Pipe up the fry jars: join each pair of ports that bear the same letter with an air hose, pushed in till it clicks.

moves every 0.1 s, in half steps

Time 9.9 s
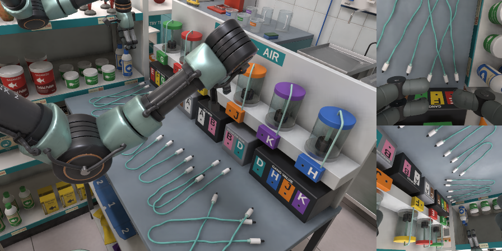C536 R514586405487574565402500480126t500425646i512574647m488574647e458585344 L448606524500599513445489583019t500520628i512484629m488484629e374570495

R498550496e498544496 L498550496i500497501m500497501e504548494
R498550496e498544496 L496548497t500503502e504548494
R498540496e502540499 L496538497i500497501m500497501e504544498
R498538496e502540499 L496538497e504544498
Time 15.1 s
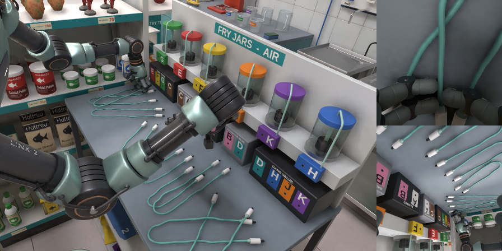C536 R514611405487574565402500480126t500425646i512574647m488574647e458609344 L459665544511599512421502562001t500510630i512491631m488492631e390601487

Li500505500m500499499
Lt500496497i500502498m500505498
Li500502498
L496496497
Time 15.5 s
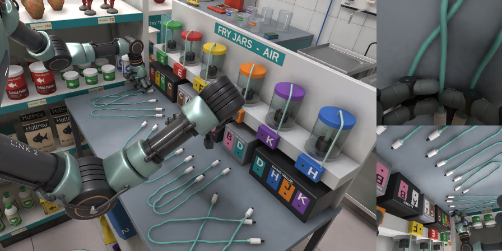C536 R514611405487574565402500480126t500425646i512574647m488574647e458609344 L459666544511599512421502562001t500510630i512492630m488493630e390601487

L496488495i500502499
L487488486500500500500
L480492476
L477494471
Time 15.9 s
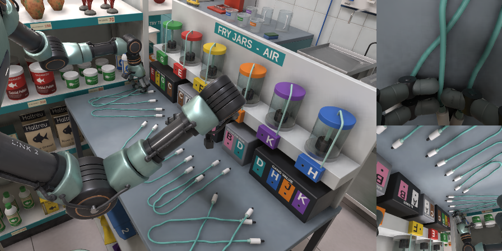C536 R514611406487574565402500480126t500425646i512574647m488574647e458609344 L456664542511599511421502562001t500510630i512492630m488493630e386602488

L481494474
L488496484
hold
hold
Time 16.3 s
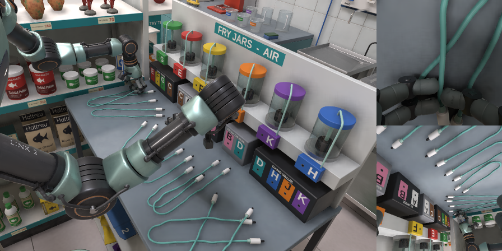C536 R514611405487574565402500480126t500425646i512574647m488574647e458609344 L454664539511599512421502562001t500510630i512492630m488493630e381603488

hold
hold
hold
Lt500498498i500501499m500501499
L499496498t500503499i500496500m500496500
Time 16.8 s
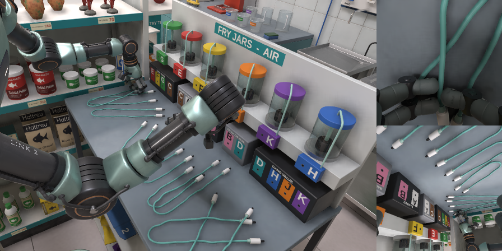C536 R514610405487575565402500480126t500425646i512574647m488574647e458609344 L454664539511599511421502562001t500511630i512491630m488493630e381603488

Lt500508500i500491501m500490500
Lt500509500i500490500m500488500
Lm500491500
Lt500504500i500496500
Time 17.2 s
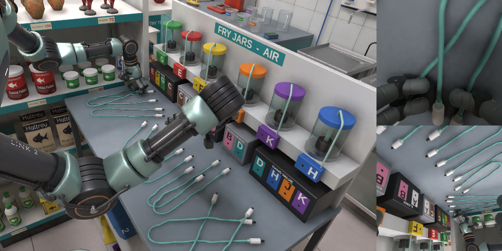C536 R514611405487575565402500480126t500425646i512574647m488574647e458609344 L454664539511599511421502562021t500519629i512482630m488481630e381603488

hold
hold
L499486498
L501468502498500501500
L514460520497500504500
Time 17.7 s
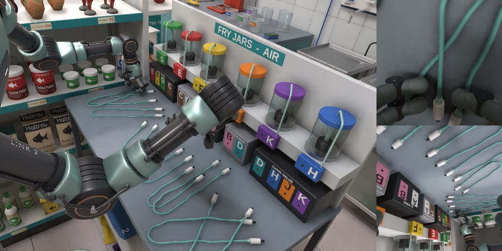C536 R514611405487574565402500480126t500425646i512574647m488574647e458609344 L454661539511599511421502562023t500521629i512481630m488480630e381602489

L534466544496502506500
L545476552495502507500
L540484543496502506500
L526490527498500505500
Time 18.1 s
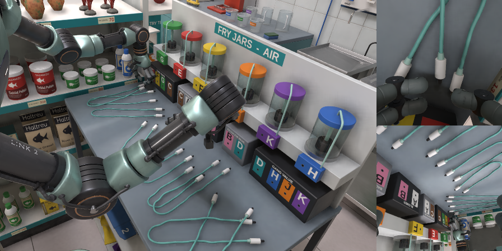C536 R514611406487575565402500480126t500425646i512574647m488574647e458609344 L462656549506600507422501563023t500521629i512481630m488480630e400595490

hold
L498494501
hold
hold
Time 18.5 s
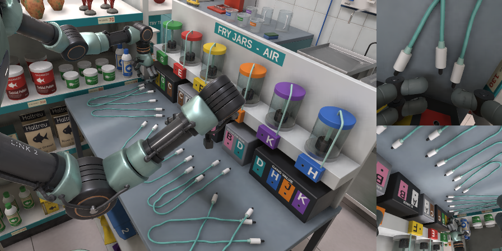C536 R514610405487575565402500480126t500425646i512574647m488574647e458609344 L464655551505600507422500562023t500521629i512481630m488480630e404592490

L486498485506498495500t500498500
L473496471512496488500t500496499i500502499m500502499
L466510465512496488500t500498500i500501500m500501500
L473532471508498489500t500496498i500503499m500503499
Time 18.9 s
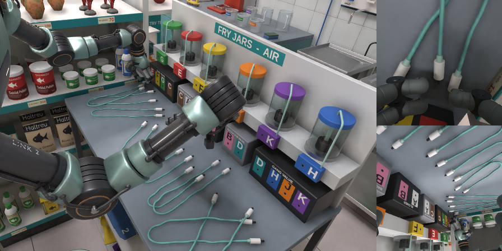C536 R514611405487574565402500480126t500425646i512574647m488574647e458609344 L459656547511598514420500561019t500518629i512482630m488481630e390599490

L485542483504498494500t500494497i500505498m500505498
L497536493t500492496i500507497m500507497
L501524497t500503502i500499501m500499501
L499516498
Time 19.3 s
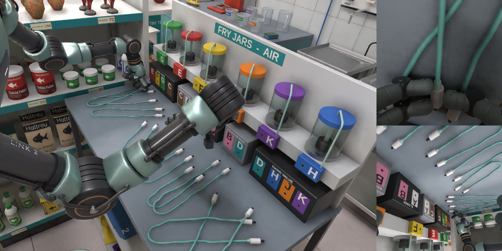C536 R514611405487574565402500480126t500425646i512574647m488574647e458609344 L458664545513598515420502560009t500513626i512487628m488486628e387602488

L496508497
Lt500504502
Li500498501
Li500498501
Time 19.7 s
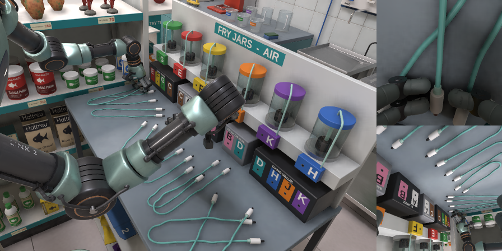C536 R514610405487574565402500480126t500425646i512574647m488574647e458609344 L458665545514598515420502560018t500518629i512483630m488483630e387602487

Lt500502501
hold
Lt500502501
Lt500501501
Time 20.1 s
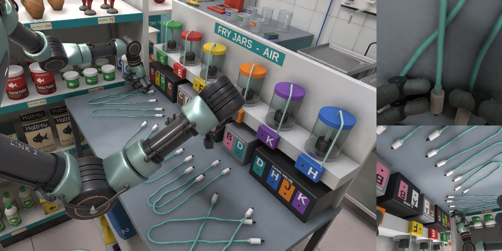C536 R514611405487574565402500480126t500425646i512574647m488574647e458609344 L458665545513598515420502560019t500519629i512483630m488483630e387602487

Lt500495501i500504501m500504501
Lt500495500
Lt500495500i500504500m500505500
Lt500496500i500505500m500506500
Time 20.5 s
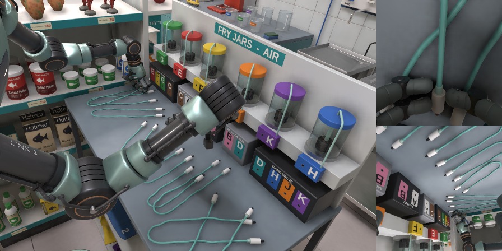C536 R514610405487574565402500480126t500425646i512574647m488574647e458609344 L458665545513598515420502560011t500514629i512486631m488486631e387602487

Li500505500m500503500
Lt500502500i500505500m500500499
Lt500501500i500501500m500502499
Lt500493496i500505497m500508496
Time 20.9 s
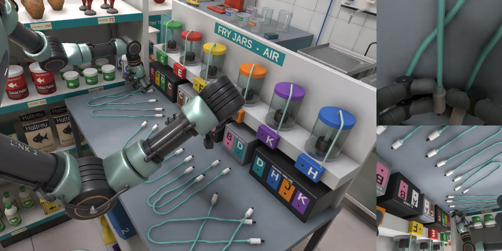C536 R514611405487574565402500480126t500425646i512574647m488574647e458609344 L458665545514598515420502560009t500515630i512489631m488487631e387602487

Lt500486492i500510494m500513494
Lt500483488i500513491m500515491
L498490496500502500500i500513492
L503472492500504500500t500483489
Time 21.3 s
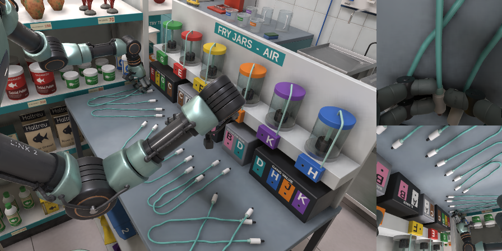C536 R514611405487574565402500480126t500425646i512574647m488574647e458609344 L458665545514598515420502560006t500513629i512490629m488489631e387602488

L516452479502508499500
L533438462502514499500
L543436451501518502500t500483488i500513493m500516491
L550436447501520502500
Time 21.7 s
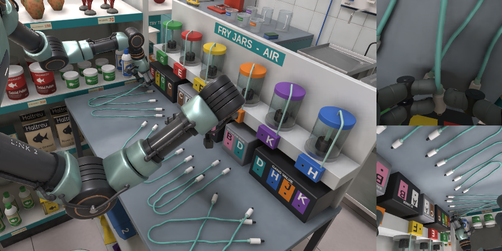C536 R514610405487575565402500480126t500425646i512574647m488574647e458609344 L464653538515598515426501568006t500513629i512490630m488489631e388602487

L552440446500520500500
L550442447500522500500
L550442447500522500500
L549440445500520500500
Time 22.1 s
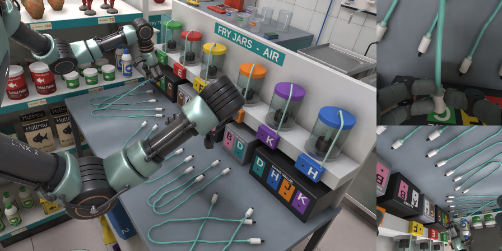C536 R514611405487575565402500480126t500425646i512574647m488574647e458609344 L476641527517598512438501579006t500513629i512491630m488489631e397603484

L551440445501520502500
L552442446501520502500
L548452462500518500500
L540468481500512500500
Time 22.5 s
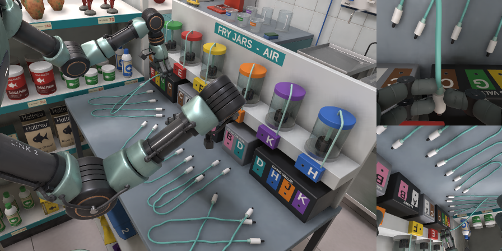C536 R514611405487574565402500480126t500425646i512574647m488574647e458609344 L487629516518598510450500587006t500513629i512491630m488489631e409602479

L523484493
L508492498
hold
hold
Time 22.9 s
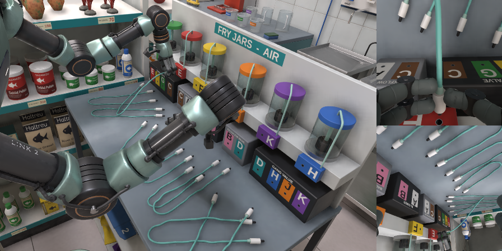C536 R514611405487574565402500480126t500425646i512574647m488574647e458609345 L490627516518598510452500588006t500513629i512491630m488489631e413600477

hold
L501494497501498497500
L504490498503496496500
L504492500501496497500
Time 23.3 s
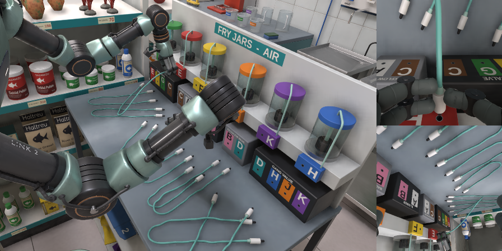C536 R514611405487574565402500480126t500425646i512574647m488574647e458609344 L491627516519597511451500587006t500513629i512491630m488489631e413600477

L505494502
L506496504
L509498505
L510498506
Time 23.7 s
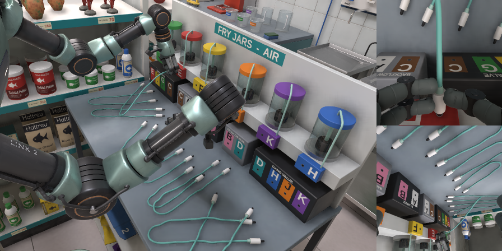C536 R514610405487574565402500480126t500425646i512574647m488574647e458609344 L493626517519598511450500587006t500512629i512491630m488489631e415599477

L515498508502500499500
L519498511
L519498513
L523498516
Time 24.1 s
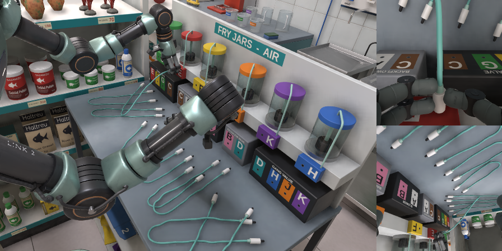C536 R513610405487574566402500480126t500425646i512574647m488574647e458609344 L494626518519597511450500587005t500512629i512491630m488489631e417597477

L526496517
L521496512
L519496513
hold
hold
